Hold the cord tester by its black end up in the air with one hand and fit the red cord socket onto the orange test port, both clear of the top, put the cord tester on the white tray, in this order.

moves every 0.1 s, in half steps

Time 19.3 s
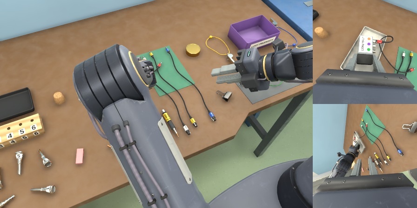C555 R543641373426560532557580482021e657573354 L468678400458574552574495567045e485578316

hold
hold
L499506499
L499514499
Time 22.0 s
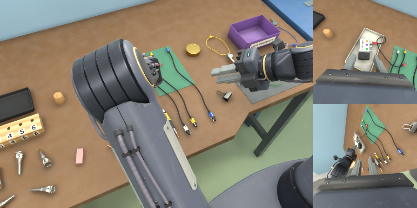C555 R543641373426560532557580482021e657572354 L472668394457574552574495567053e487569309

L525432465
L518446472
L513464479
L507482488
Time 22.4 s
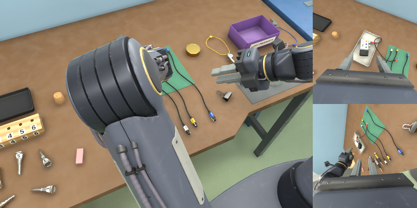C555 R543641373426560532557580482021e657572354 L477656388457574552574495567070e489561301

hold
hold
hold
L500498497
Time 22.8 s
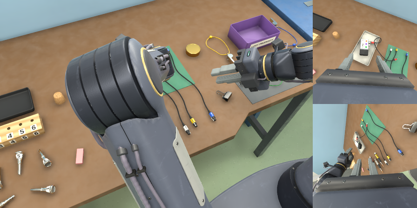C555 R543641374426560532557580482021e657572354 L477656388457574552574496567070e489560300

hold
hold
hold
hold
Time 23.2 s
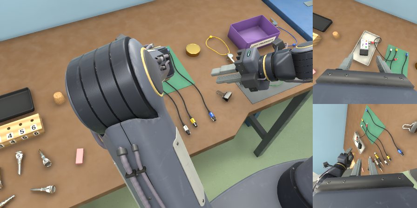C555 R543641373426560532557580482021e657572354 L477656388457574552574496567070e489560300

done
